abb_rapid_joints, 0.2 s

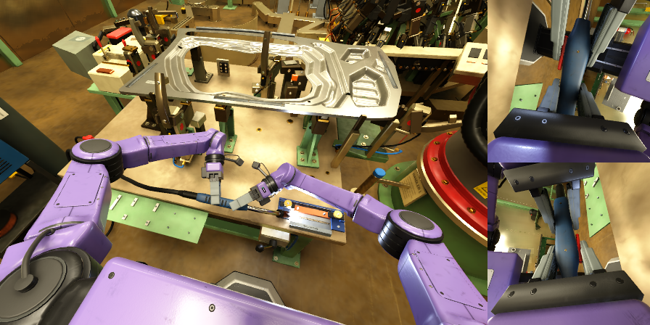R joints 63 17 85 72 131 78 -64, 373 113 114, -62 76 -22, 46 13 -88, 45. L joints 77 41 76 81 88 131 -83, 370 176 124, -85 -26 -45, -43 -14 89, 35. Torso joints 678. Base. Head 14 53. Camera 123 18 706, 58 14 -80, 24 -97 0
T_ROB_R: MoveAbsJ [63.2,16.9,84.6,72.4,130.9,77.9,-64.1], vmax, fine, tool0;
T_ROB_R: g_MoveTo 44.5;
T_ROB_L: MoveAbsJ [77.1,41.0,76.4,80.7,88.1,130.6,-82.8], vmax, fine, tool0;
T_ROB_L: g_MoveTo 35.0;
Set_torso [678.2];
Set_base [0.0,0.0,0.0];
Set_head [13.9,53.0];

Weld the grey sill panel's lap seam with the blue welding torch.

T_ROB_R: MoveAbsJ [63.0,16.6,84.8,72.3,131.1,77.4,-63.6], vmax, fine, tool0;
T_ROB_R: g_MoveTo 34.6;
T_ROB_L: MoveAbsJ [77.5,41.3,76.1,80.8,87.9,131.2,-82.8], vmax, fine, tool0;
T_ROB_L: g_MoveTo 24.9;
